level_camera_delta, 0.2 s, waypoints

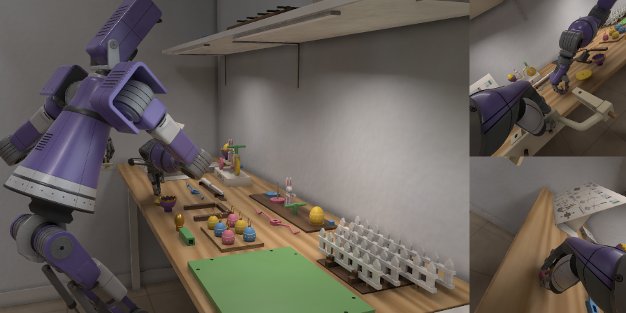R -328 458 1811, 12 99 5, -10 -4 99, 9, tips 15 37 124, 24 64 126, 7 57 125, -10 43 55. L -548 326 1850, 16 99 -5, -98 15 -15, 2, tips 16 -39 124, 21 -58 127, 4 -54 125, -12 -52 121. Base. Camera 476, 0 17 99, 100 0 0

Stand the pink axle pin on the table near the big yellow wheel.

R500500500500500500501t500499500i500501500m500501500r500500500 L500500500500500500498t499475488i499514495m501507496r500503499 B500500500
